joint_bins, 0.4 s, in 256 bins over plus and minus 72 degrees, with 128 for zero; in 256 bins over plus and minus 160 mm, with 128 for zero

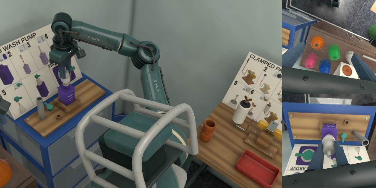R joints 127 44 -106 76 -67 106 -155, 497 -297 184, 1 0 -100, -10 99 0, 24. L joints 159 16 -129 71 -28 105 -140, 397 125 327, 0 0 -100, 0 100 0, 110. Torso joints 266. Base. Camera -113 385 960, 29 -67 -69, -87 -48 11

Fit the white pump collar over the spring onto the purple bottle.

127 131 123 134 128 122 137 42 128 128 128 128 128 128 128 255 128 128 128 128
